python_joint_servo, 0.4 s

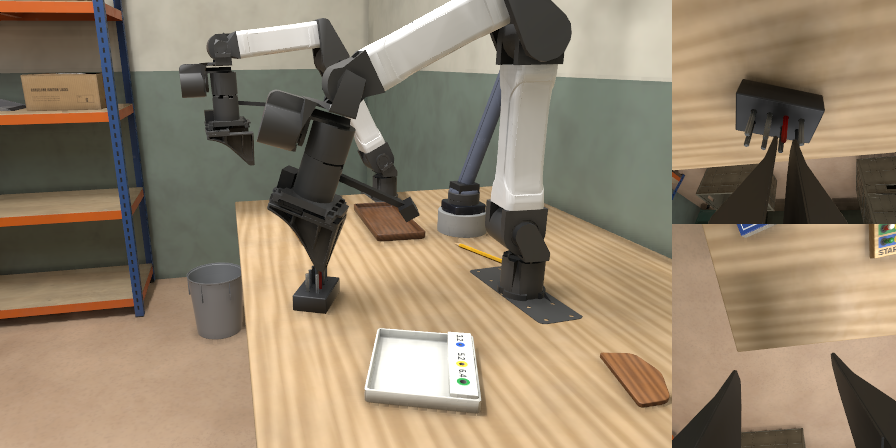R joints 1 26 71 84 92 1, 399 -298 127, -2 -3 -100, 0 100 -3, 75. L joints 7 1 116 46 83 -21, 359 255 66, 28 -17 -95, 49 87 -1, 12. Camera 523 940 342, -25 -92 -30, -96 26 -1
right.servo_j([0.021, 0.461, 1.235, 1.466, 1.604, 0.022])
right.gripper.move(0.075)
left.servo_j([0.129, 0.009, 2.029, 0.801, 1.440, -0.366])
left.gripper.move(0.012)

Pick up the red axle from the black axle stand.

left.servo_j([0.134, 0.016, 2.068, 0.750, 1.440, -0.361])
